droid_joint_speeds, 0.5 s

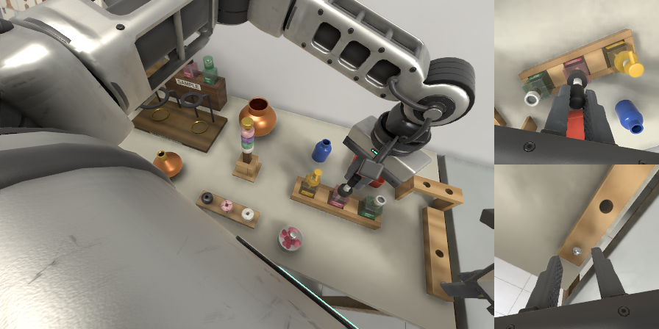R joints 64 66 -86 120 -109 78 -4, 349 -265 60, 0 0 -100, 86 -51 0, 35. L joints 96 11 -106 97 -86 75 -116, 390 -16 135, 0 0 -100, 35 94 0, 17. Torso joints 390. Base. Head 37 57. Camera 96 42 499, 43 33 -84, 60 -80 0

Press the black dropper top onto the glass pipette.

[0.00, 0.00, 0.00, 0.00, 0.00, 0.00, 0.00, 0.68, -0.01, 0.00, -0.01, 0.00, -0.01, -0.01, -0.01, 0.92, 0.000, 0.000, 0.000, 0.000, 0.00, 0.00]
